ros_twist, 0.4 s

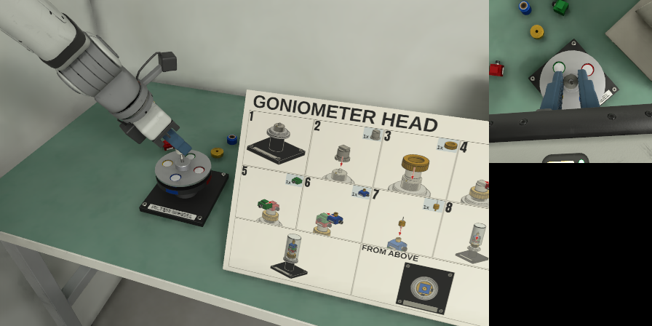R 543 -141 129, 42 -33 -84, -62 -79 1, 19. Base. Camera 54 -404 527, 75 21 -63, 27 -96 0

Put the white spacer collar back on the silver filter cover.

twist: {linear: {x: -0.003, y: 0.001, z: -0.022}, angular: {x: 0.00, y: 0.00, z: 0.00}}
gripper: {position: 0.000}
cmd_vel: {linear: {x: 0.000, y: 0.000}, angular: {z: 0.000}}
